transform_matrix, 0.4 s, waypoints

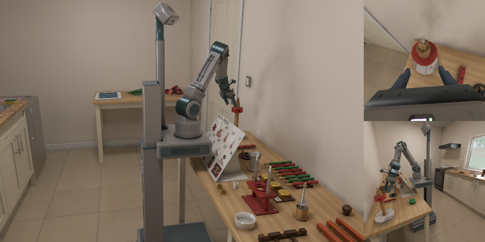R 474 424 264, 45 19 -87, 40 -92 0, 74. Base. Camera -287 -1566 760, 19 94 -29, 98 -19 1
matrix: 0.802 0.395 0.448 0.474 0.347 -0.919 0.189 0.424 0.486 0.004 -0.874 0.264; gripper: 0.074
base: 0.000 0.000 0.000

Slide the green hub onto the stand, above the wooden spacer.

matrix: 0.767 0.607 0.206 0.358 0.588 -0.794 0.154 0.387 0.258 0.003 -0.966 0.172; gripper: 0.100
